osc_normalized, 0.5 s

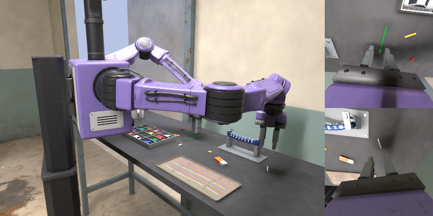R 581 -342 107, -1 0 -100, 54 -84 0, 30. L 521 47 48, 0 0 -100, -17 98 0, 30. Base. Camera -86 -891 434, 40 88 -24, 91 -41 0

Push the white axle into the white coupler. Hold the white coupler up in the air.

[0.100, -0.072, -0.244, -0.007, -0.008, 0.088, 0.36, -0.493, -0.214, 0.036, -0.005, -0.001, 0.126, 0.36, 0.000, 0.000, 0.000]
